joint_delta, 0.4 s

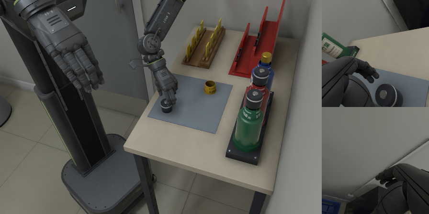R joints 134 41 -116 98 93 -68 55, 564 -175 490, 0 0 -100, 100 0 0, 81, tips 13 -10 103, 18 89 104, 3 90 105, -11 90 102, -24 88 86. L joints 63 53 -112 121 9 -56 88, 409 160 59, 0 1 -100, -97 23 0, 52, tips 12 -7 104, 20 -71 105, 5 -72 105, -9 -34 56, -18 -33 50. Torso joints 923. Base. Camera 984 -358 823, -53 45 -72, 71 69 -9

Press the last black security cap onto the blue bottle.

L460480503451463524518488t500494500i500506500m500506500l500500500 B500500500
